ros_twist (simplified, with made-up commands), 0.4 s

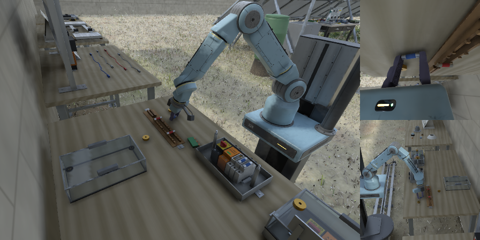R 556 -225 17, 13 -28 -95, 91 41 0, 36. Base. Camera 954 437 524, -46 -69 -56, -85 53 5

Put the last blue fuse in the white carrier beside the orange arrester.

twist: {linear: {x: -0.003, y: 0.057, z: 0.100}, angular: {x: 0.04, y: 0.02, z: -0.04}}
gripper: {position: 0.027}
cmd_vel: {linear: {x: 0.000, y: 0.000}, angular: {z: 0.000}}
